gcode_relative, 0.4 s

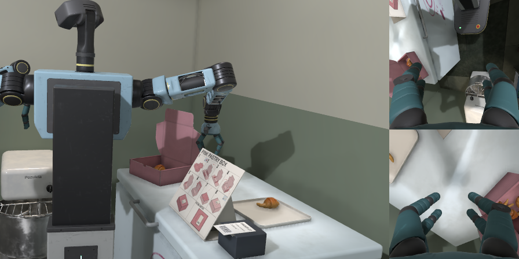R 294 -550 191, 5 -6 -100, 50 87 -3, 49, tips 19 -33 131, 19 33 131, -19 33 131, -19 -33 131. L 333 169 308, -1 -39 -92, 2 92 -39, 112, tips 19 66 131, 19 -66 131, -19 -66 131, -19 66 131. Base. Camera -1507 -7 612, 95 -25 -17, -24 -97 6

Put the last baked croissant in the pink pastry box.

T1 G91 G1 X-77.6 Y-78.4 Z-13.8 A-0.4 B-1.1 C-18.1 S49.2
